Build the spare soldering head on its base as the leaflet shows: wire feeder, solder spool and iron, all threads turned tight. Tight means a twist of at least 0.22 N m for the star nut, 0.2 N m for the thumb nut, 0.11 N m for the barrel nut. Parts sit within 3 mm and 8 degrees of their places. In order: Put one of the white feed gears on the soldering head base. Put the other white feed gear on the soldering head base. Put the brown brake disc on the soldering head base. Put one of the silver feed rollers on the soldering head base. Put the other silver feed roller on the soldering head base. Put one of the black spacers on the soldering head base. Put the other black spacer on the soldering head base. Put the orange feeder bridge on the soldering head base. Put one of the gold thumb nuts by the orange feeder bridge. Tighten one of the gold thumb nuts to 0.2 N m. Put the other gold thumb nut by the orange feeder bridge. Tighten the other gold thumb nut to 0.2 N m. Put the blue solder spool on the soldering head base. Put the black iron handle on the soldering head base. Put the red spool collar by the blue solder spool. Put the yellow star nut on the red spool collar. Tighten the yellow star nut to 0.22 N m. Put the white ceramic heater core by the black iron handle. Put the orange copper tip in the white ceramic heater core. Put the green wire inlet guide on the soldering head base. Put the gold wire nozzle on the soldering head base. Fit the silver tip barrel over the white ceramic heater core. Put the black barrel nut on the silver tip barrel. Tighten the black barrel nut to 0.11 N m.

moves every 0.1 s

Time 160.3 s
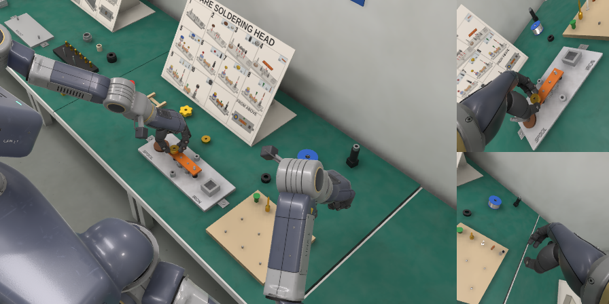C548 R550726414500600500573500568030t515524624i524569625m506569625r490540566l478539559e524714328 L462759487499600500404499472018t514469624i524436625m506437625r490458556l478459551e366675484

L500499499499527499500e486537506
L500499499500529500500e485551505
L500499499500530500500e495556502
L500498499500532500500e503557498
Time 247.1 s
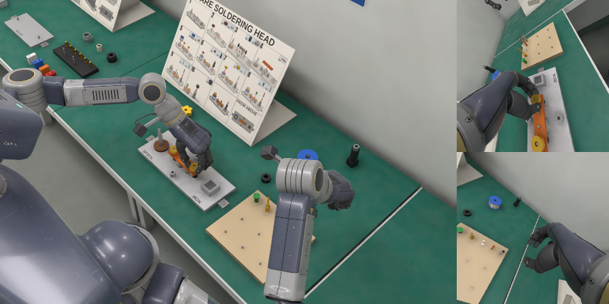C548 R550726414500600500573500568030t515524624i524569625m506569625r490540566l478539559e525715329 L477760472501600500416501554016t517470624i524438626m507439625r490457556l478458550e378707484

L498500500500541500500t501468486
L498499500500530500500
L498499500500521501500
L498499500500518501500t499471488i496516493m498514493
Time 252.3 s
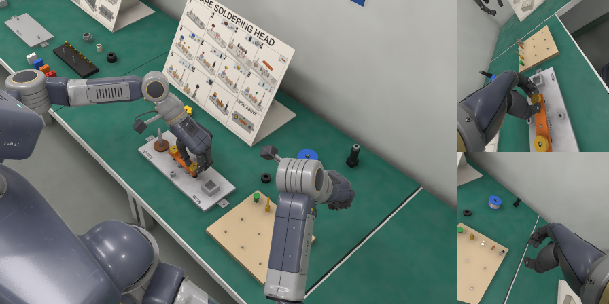C548 R550726414500600500573500568030t515524624i524569625m506569625r490540566l478539559e525715329 L477760472500600500418500557017t516470624i524437625m507438625r490460561l479460555e380708483

L499499499500516500500r500499497l500500498
L498499499500516500500t501478492i497513495m499510495l500500498
L498499499500516500500t500475490i497514495m499511495r500499497l500499498e517497497
L498499499500516500500t499472489i497516494m499512494r500499498l500499498
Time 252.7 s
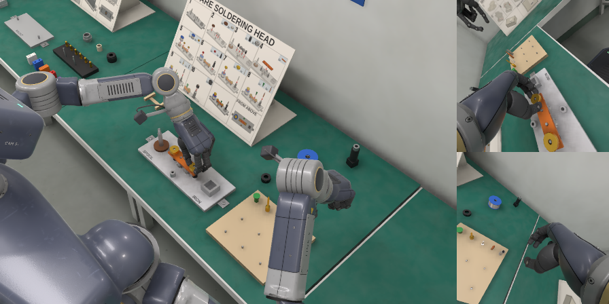C548 R550726414500600500573500568030t515524624i524569625m506569625r490540566l478539559e525715329 L477760472500600500434500575016t519469624i524437625m505439624r490459558l479460552e386708482

L498499499500516500500t498471487i497518493m500513494
L498499499500516500500r500499499l500499499
L498499499500516500500m500511495r499499499
L498499499500516500500t495472488
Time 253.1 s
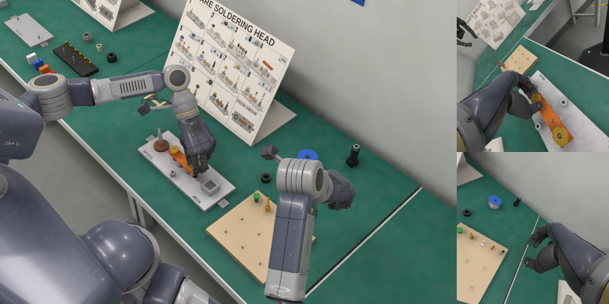C548 R550726414500600500573500568030t515524624i524569625m506569625r490540566l478539559e525715329 L478760472500600499454501589015t521469623i523437625m505440624r490458556l478459551e393708480

L498499499500515500500
L498499499500509500500
Lt492472488r500499499
L498499499501501500500
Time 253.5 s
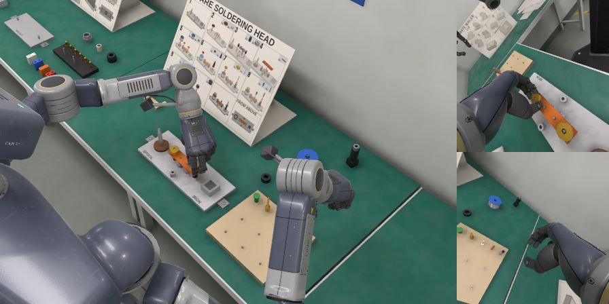C548 R550726414500600500573500568030t515524624i524569625m506569625r490540566l478539559e525715329 L477760472500600499464501593015t521469623i523437625m504441624r490457556l478458551e398708478

hold
L498499499500501500500t491472488
L498499499500505500500
L498499499500510500500t490472488
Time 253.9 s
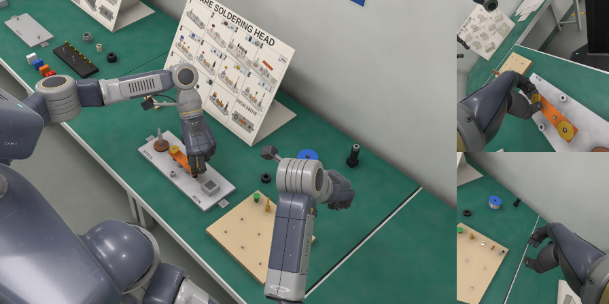C548 R550726414500600500573500568030t515524624i524569625m506569625r490540566l478539559e525715329 L477760472500600499469501595015t520469623i523437625m504441624r490457556l478458551e399707478

L498499499501512500500e516492494
L498499499501511500500t489472488
L498499499500507500500
hold
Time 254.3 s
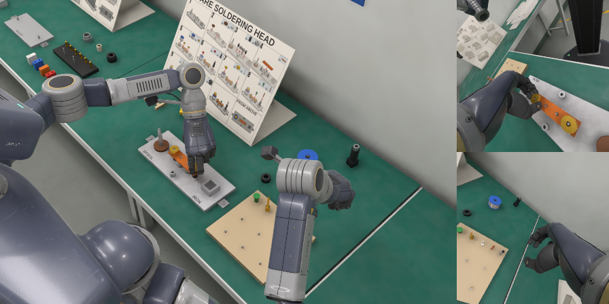C548 R550726414500600500573500568030t515524624i524569625m506569625r490540566l478539559e525715329 L477760472500600499480501598015t519469624i523437625m504441624r490457556l478458551e404705476

Lt489471487m501510496
hold
L498499500500502500500t488471487
L498499499500506500500
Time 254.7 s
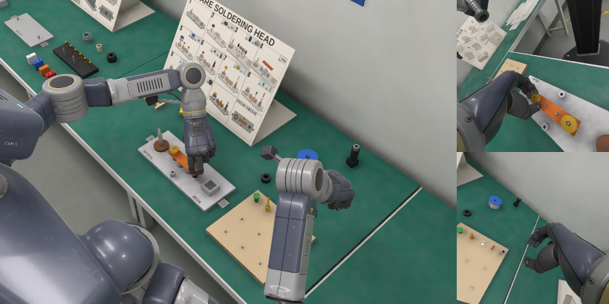C548 R550726414500600500573500568030t515524624i524569625m506569625r490540566l478539559e525715329 L477760472500600499482501598016t517469624i523437625m505440625r490457556l478458551e404705476

L498499499501510500500
L498499499501512500500
L496499500500511501500t505476491i498521492m501512495
L496499504500507500500t514489497i498517494m500511495
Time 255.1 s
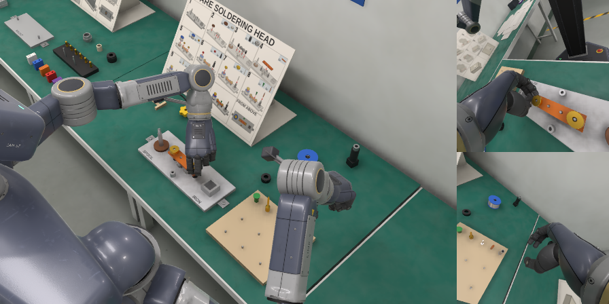C548 R550726413500600500574500568030t515524624i524569625m506569625r490540566l478539559e525715328 L478760470500600499498501600000t504449615i524443624m506444623r490457556l478458551e410704473

Lt514490497
L496499506t513489496i497516494m498513493
Lt512488496i497518494m498515493
L498500500500500500500t512488495
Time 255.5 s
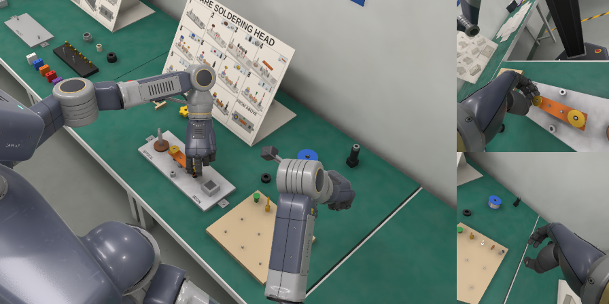C548 R550726414500600500573500568030t515524624i524569625m506569625r490540566l478539559e525715329 L478760470500600498500502600000t505448616i525444625m503443625r490457556l478458551e411704472

Li495518493m501517492
Lt512486494i495517493m502518491
hold
Lm500518490
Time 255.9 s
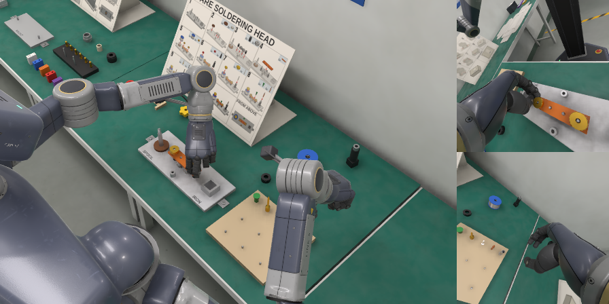C548 R550726414500600500573500568030t515524624i524569625m506569625r490540566l478539559e525715329 L478760469500600498500502600000t509447617i526448625m510443626r490457556l478458551e411705471

Lt509494497i495510495m496514492r500500502l500500501
Lt506512504i497496499m498501497r500502506l500500503
Lt503528506i500485501m500488499r501504507l500501505
Lt503531506i500481501m500487500r500502507l501502507
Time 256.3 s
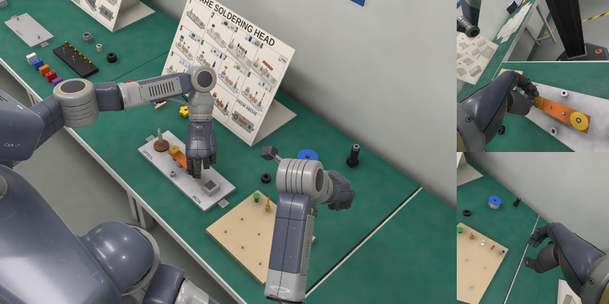C548 R550726414500600500573500568030t515524624i524569625m506569625r490540566l478539559e525715329 L479760469500600497500503600000t509450617i524439625m507437625r490460562l478459555e411705471

Lt504536507m500489500l501502505
Lt506537507i499493500m500495500r500499503
Lt509535506i500499500l500500501
Lt513526504l500500501
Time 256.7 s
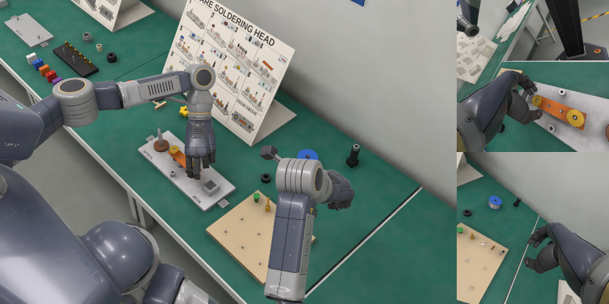C548 R550726414500600500573500568030t515524624i524569625m506569625r490540566l478539559e525715329 L478760471500600498500502600045t514489624i524429626m507429626r490460565l478461559e411704472

L498500502501499500500t505500501r500500501
L497498503502498500500t500488500
L496495503t497485500
L497493502500500500500t497490500
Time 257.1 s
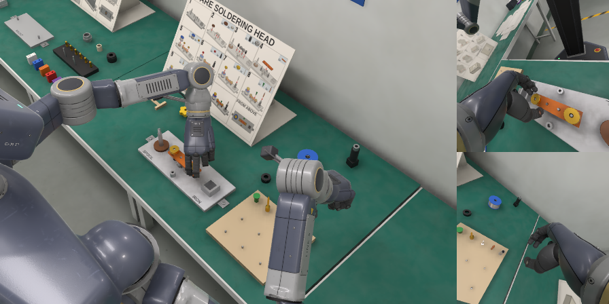C548 R550726414500600500573500568030t515524624i524569625m506569625r490540566l478539559e525715329 L477759472500600500498500600036t516481625i524429626m507429626r490460566l478461560e410704473

L498492500t498495500
L499492499500499500500
L499494499500493500500
L498497499500487500500
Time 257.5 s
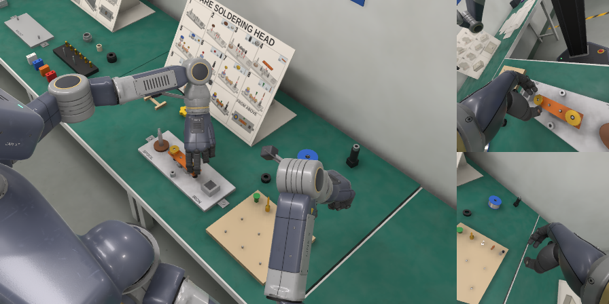C548 R550726414500600500573500568030t515524624i524569625m506569625r490540566l478539559e525715329 L477756472500600500491500600033t515477625i524429626m507429626r490460566l478461560e409703474

L497499500500480500500
L498500500500473500500e469506515
L499500500500470500500
L498499500500470499500
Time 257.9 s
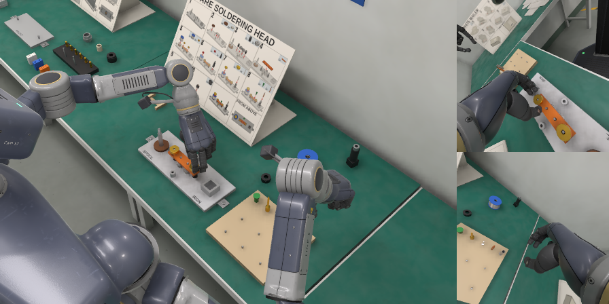C548 R550726414500600500573500568030t515524624i524569625m506569625r490540566l478539559e525715329 L477757472499600500452500588033t515477625i524429626m507429626r490460566l478461560e396706480

L498499499500470499500e468503511
L499499499500470500500
L499499500500470500500
L499499500499470499500e475497505
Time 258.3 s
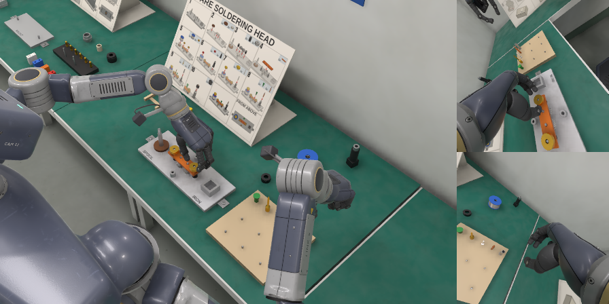C548 R550726414500600500573500568030t515524624i524569625m506569625r490540566l478539559e525715329 L477756472500600500418500557033t515477625i524429626m507429626r490460566l478461560e382706483

L498500499499470499500
L498499499500471500500
L499499499500470500500e490482503
L499499500500470500500
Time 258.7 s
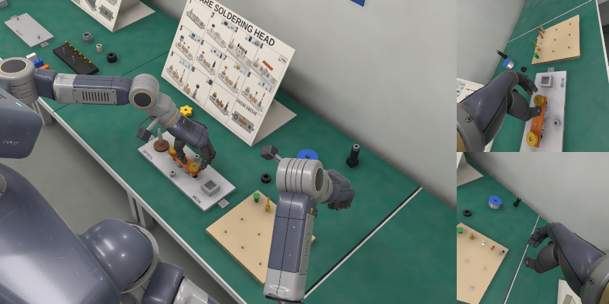C548 R550726414500600500573500568030t515524624i524569625m506569625r490540566l478539559e525714328 L477756472500600500401500514033t515477625i524429626m507429626r490460566l478461560e375701485

L499500500500470500500e499475502
L499500499500470500500
L499499499500470500500
L499498499500471499500
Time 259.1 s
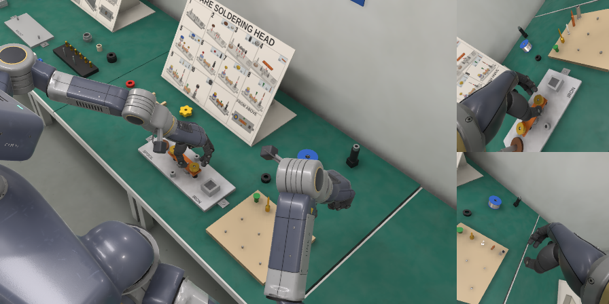C548 R550726414500600500573500568030t515524624i524569625m506569625r490540566l478539559e525715329 L477756472500600500405500469033t515477625i524429626m507429626r490460566l478461560e376691485

L499499500500476499500
L499499500500482500500
L499500500500490500500
hold
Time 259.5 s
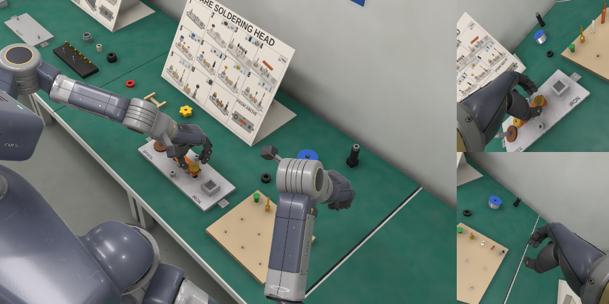C548 R550726414500600500573500568030t515524624i524569625m506569625r490540566l478539559e525715329 L477756472501600500414501449033t515477625i524429626m507429626r490460566l478461560e380691485

hold
hold
L499503499
L499506498500499501500
L498507498
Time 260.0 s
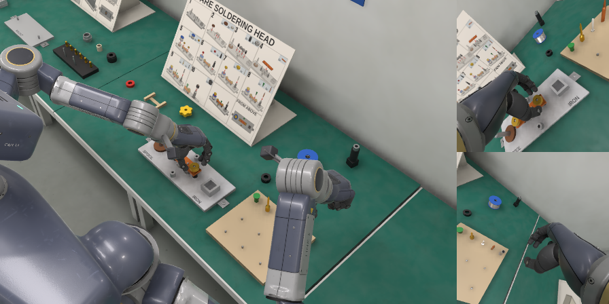C548 R550726414500600500573500568030t515524624i524569625m506569625r490540566l478539559e525715329 L477758472500600500414500449033t515477625i524429626m507429626r490460566l478461560e381692485

L498507499
hold
hold
hold
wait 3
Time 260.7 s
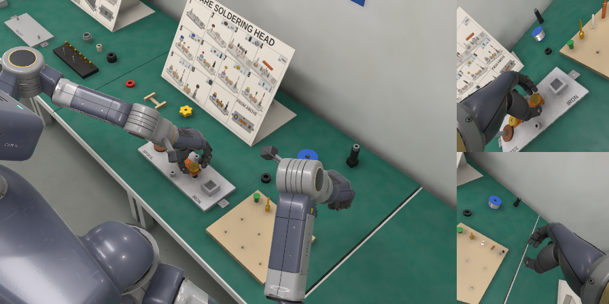C548 R550726414500600500573500568030t515524624i524569625m506569625r490540566l478539559e525715329 L477760471500600500414500448033t515477625i524429626m507429626r490460566l478461560e381693485

hold
L499499499t500494500i500506500m500506500
hold
Lt500494500i500506500m500506500
Lt500494500i500506500m500506500
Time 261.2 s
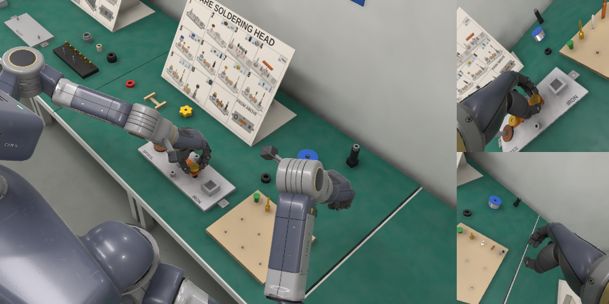C548 R550726414500600500573500568030t515524624i524569625m506569625r490540566l478539559e525715329 L477760471500600500414500448022t515472625i524435626m507434626r490460566l478461560e381693485

Lt500495500i500506500m500501500
Lt500500499i500504499
L499500500t501486496i498506498m499508497r500500499l501500499
Lt503475491i497511496m499514494r500500497l501500497
Lt503474491
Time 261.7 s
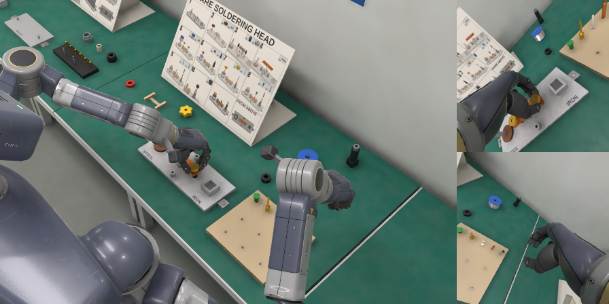C548 R550726414500600500573500568030t515524624i524569625m506569625r490540566l478539559e525715329 L477760471500600500414500448018t514470625i524438626m506437626r490460565l479461559e381693485

Lt503474491i498512496r500500497
L499499500499507500500t503473490m499513495r500500497l500500498e495496501
L499499500499514500500t504470488i498514495m499514494l500500498
L499499500500517499500r500500497l501500498
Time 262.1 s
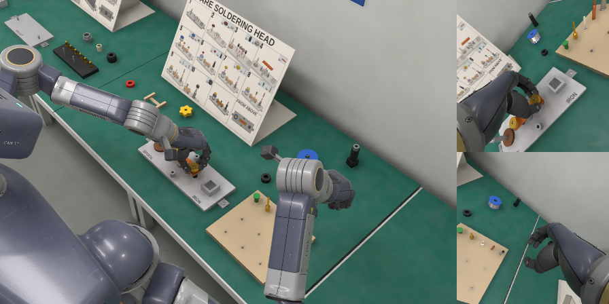C548 R550726414500600500573500568030t515524624i524569625m506569625r490540566l478539559e525714329 L477760471499600499409499458017t516469625i524438625m505437625r490460561l479461556e380692485

L499499500500517499500t502475491i498512496m500511495r500500497l501499498
L499499499500517500500t500475491l500499498
L499499499500517500500t498472489i498514495m500511495r500499497l500500498
L499499499500517500500t498469487i498516494m500513494l500500498e496503501
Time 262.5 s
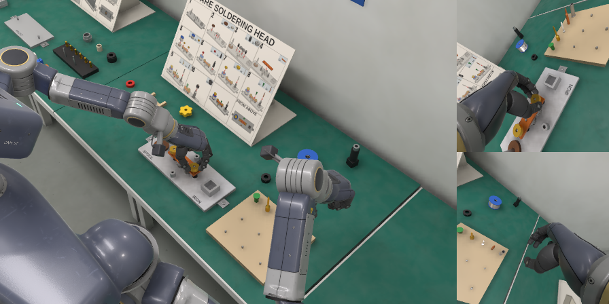C548 R550726414500600500573500568030t515524624i524569625m506569625r490540566l478539559e525715328 L477760472499600500402499483016t520469625i523437626m505439625r491460558l479460553e376694485

L499499499500517499500t497466485i498518493m500514494l500499498
L499499499500517499500t496467485r499499499
L500499498500518499500t494468485
L500499498500518500500t492468485r499499499l500499499
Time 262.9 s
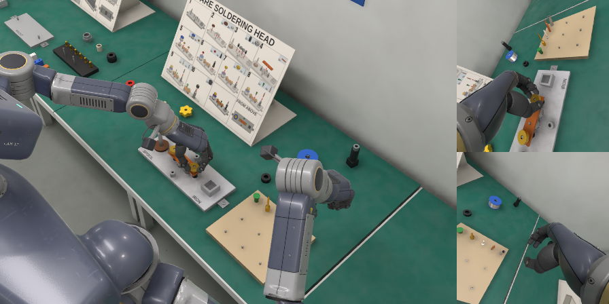C548 R550726414500600500573500568030t515524624i524569625m506569625r490540566l478539559e525715329 L477760471500600500400500509013t522468624i525440625m504439625r490459557l478459551e375698485

L499499500500516500500e503510499
L499499501500510500500t491469485i497514494m501515492r500498499
hold
Lt489469486i497512496m501516492
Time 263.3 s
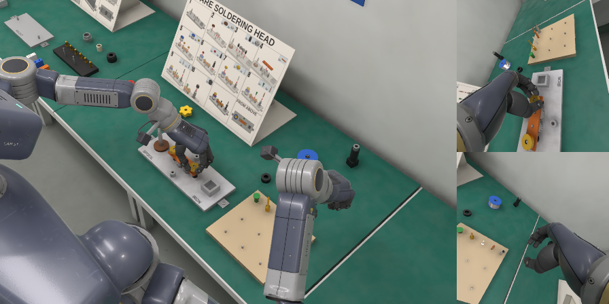C548 R550726414500600500573500568030t515524624i524569625m506569625r490540566l478539559e525715329 L477760471500600499403500524012t522467624i524441625m505438625r490457556l478458551e375700485

hold
L499500500500500500500
Lt488469485i497512495
hold
Lt490470486i499507497
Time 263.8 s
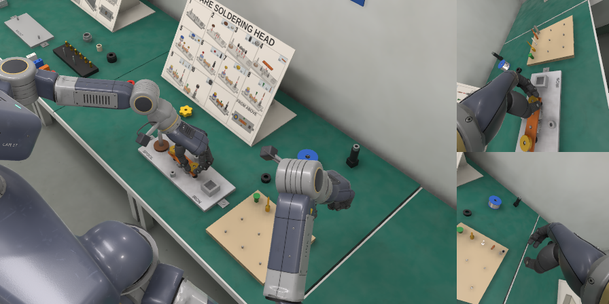C548 R550726414500600500573500568030t515524624i524569625m506569625r490540566l478539559e525715329 L477760470500600498403500524011t517467624i523445623m506436626r490457556l478458550e375700485

hold
Lt493471487i499505498
Lt495486495i499502499m500509497
Lt500501500i499499500m500501500
Lt500502500i500498500m500499500
Lt499502500i500497500m500497500
